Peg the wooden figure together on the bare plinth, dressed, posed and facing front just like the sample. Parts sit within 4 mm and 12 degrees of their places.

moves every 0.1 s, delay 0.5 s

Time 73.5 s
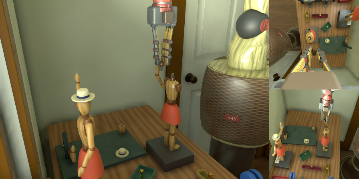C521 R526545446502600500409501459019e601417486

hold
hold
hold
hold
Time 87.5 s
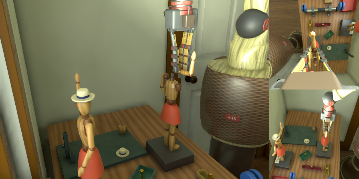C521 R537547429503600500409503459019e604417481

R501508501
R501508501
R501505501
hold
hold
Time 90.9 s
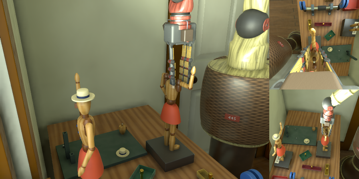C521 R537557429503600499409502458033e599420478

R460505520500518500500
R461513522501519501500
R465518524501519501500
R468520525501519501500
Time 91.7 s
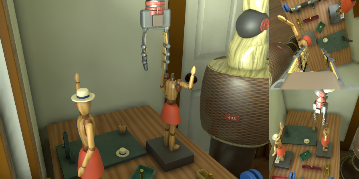C521 R514549441503600498400502494052e591421481

R479532523500519501500
R481533523501519501500
R483534522501519502500
R484536521501519501500
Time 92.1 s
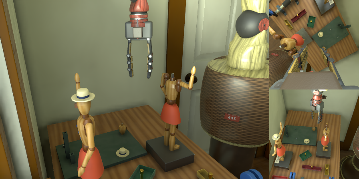C521 R503558450502600498402502518052e582425481

R486538520500518501500
R488539519500518501500
R490539518501519501500
R492541516501519501500
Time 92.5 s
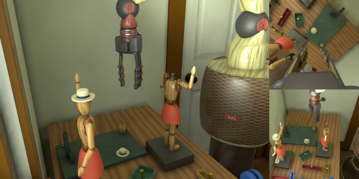C521 R494572460501600499410502544052e570432482

R494541514501518501500
R496542511501518501500
R498539508500516501500
R499535505500512501500
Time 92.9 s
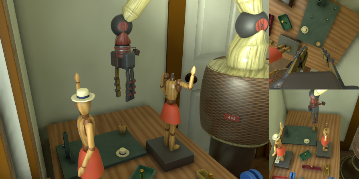C521 R488588468501600499425501566052e559441484

R500527503500508501500
R502521502
R502512501500502501500
hold
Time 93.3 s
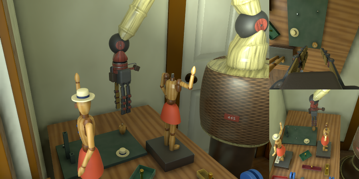C521 R485606473501600500445500583052e549452485

hold
hold
hold
hold
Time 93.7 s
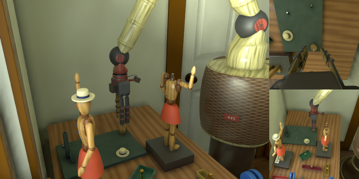C521 R485618474501600500453500588052e543460484

hold
R501498500
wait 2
R502507500
R502516500
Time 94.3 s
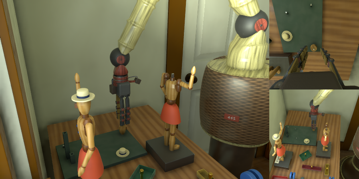C521 R485618474500600500454500589052e543461484

R502523500
R501522499500501500492
R502518500
R502512500
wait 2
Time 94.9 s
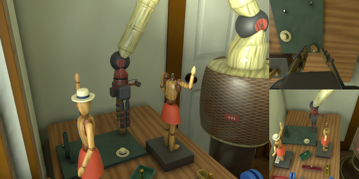C521 R485623474500600500454500589052e541464484

hold
R502499501500500500478
R501499501
hold
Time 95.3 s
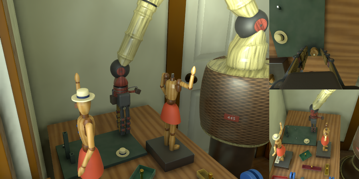C521 R485630474500600500455500589050e538470483

hold
hold
hold
R501496500
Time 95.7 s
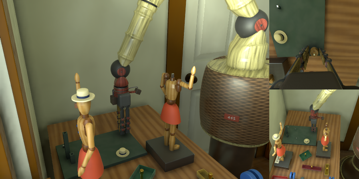C521 R485631474500600500455500589037e538470483

R501487500
R502476499
R503462498
R505453496
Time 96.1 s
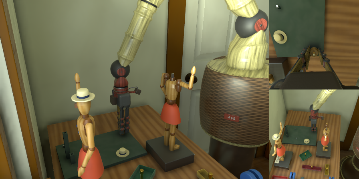C521 R485631474500600500455500589031e538471483

R506447492
R508447488500501499500
R511449485
R514450483
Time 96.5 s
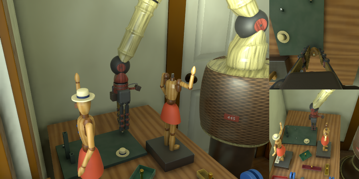C521 R485625474500600500455500589031e540467483

R516451482
R517451480499501500500
R521454479
R523454479500501499500
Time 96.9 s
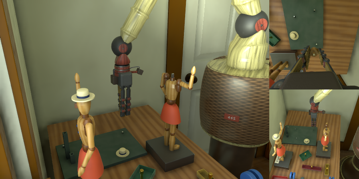C521 R487604470500600500455500590031e549453483

R524456479
R526457478500501499500
R529458478
R530458479
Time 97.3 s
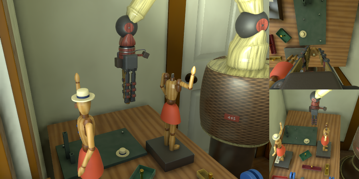C521 R493584462499600500456500590031e562440481

R533460481
R535462481499501499500
R536464482
R537466483500501499500
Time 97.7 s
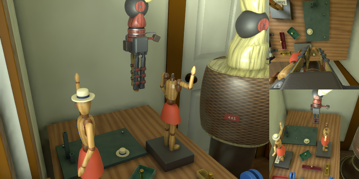C521 R503567453499600500457499590031e576429480

R536471486
R533477489
R528486493
R521493496
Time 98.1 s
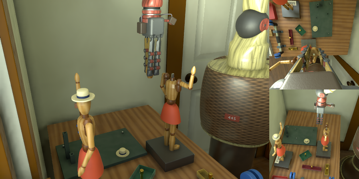C521 R516551444499600500458500591031e591421482

R512498498
hold
R501500501
hold
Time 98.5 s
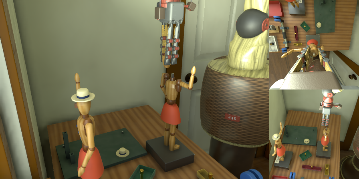C521 R529541438499600500459499591031e604416485

hold
hold
hold
hold
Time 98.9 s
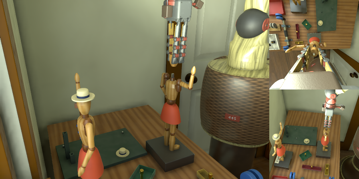C521 R534540437500600500459500591031e608415486

R500499501
hold
R501499502
hold
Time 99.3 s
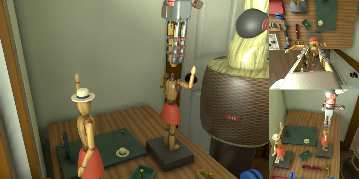C521 R534540437500600500459500591031e608415486

hold
R500505501
R500512501
R500514502
R500511501499500500500
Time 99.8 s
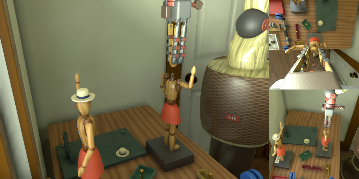C521 R533540438500600500459500591031e608415486

R501508501
R501507501
R501504501
hold
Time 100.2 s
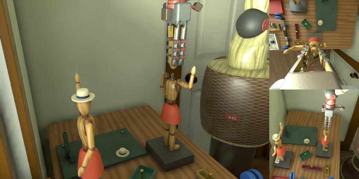C521 R534544438500600500459500591031e606416485

hold
R501498501
R501499501
R501503501
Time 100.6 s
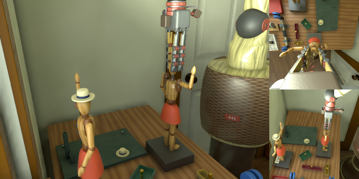C521 R533548438500600499459501591031e605417484

R501507501
R500507501
R500504500
hold
hold
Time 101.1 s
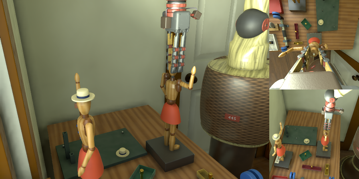C521 R533548438500600499459501591031e604417484

hold
R501501501500500500515
hold
hold
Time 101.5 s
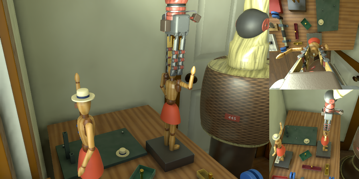C521 R533551438500600499459501591031e603417483

hold
hold
hold
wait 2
R501492501
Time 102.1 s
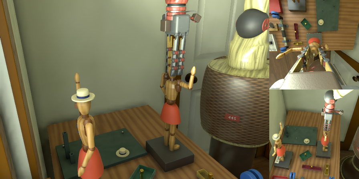C521 R533551438500600500459500591032e603417483

R501480501
R495471498500500500503
R486469493500500500503
R475483488500500500503
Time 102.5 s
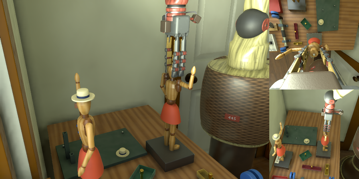C521 R533551438500600500459501591046e603418483

R464505486500499500503
R459526488
R459535492
R464539497
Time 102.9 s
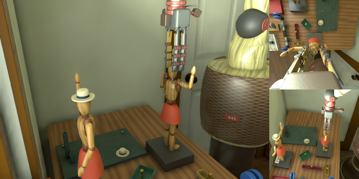C521 R533545437500600499459501591046e605416485

R468540501500499501500
R472542503
R473544504
R476547504
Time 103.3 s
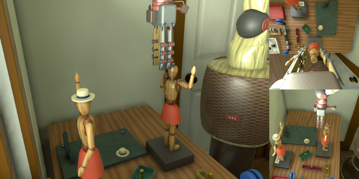C521 R519545432501600500458501591049e594419479

R478548506500499502500
R480549506
R483549507499499501500
R486551507499499501500
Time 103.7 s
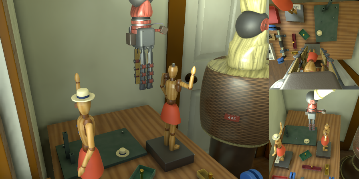C521 R505562432501600500457500590049e577429472

R488551507
R491551506500499501500
R493551505
R496548505500499501500
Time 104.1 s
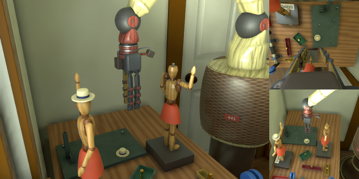C521 R494582434501600500456500590049e563441468

R498541504
R500531502
R502522501
R502512500
